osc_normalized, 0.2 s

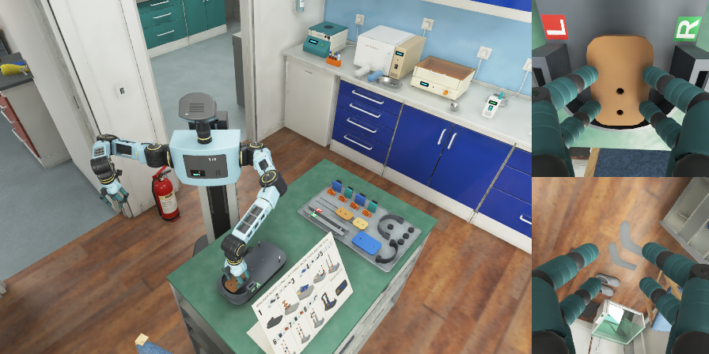R 252 -401 174, 0 0 -100, 26 97 0, 37, tips 19 -26 131, 19 27 131, -19 27 131, -19 -27 131. L 588 155 72, -1 0 -100, 68 74 -1, 38, tips 19 27 131, 19 -27 131, -19 -27 131, -19 27 131. Base. Camera 1354 271 1314, -74 0 -67, 1 100 -1

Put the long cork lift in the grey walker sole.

[0.000, 0.000, 0.000, 0.000, 0.000, 0.000, 0.33, 0.000, 0.000, 0.000, 0.000, 0.000, 0.000, 0.000, 0.000, 0.000, 0.000, 0.000, 0.000, -0.001, 0.001, -0.015, 0.000, 0.000, 0.000, 0.60, 0.000, 0.000, 0.000, 0.000, 0.000, 0.000, 0.000, 0.000, 0.000, 0.000, 0.000, 0.000, 0.000, 0.000, 0.000]
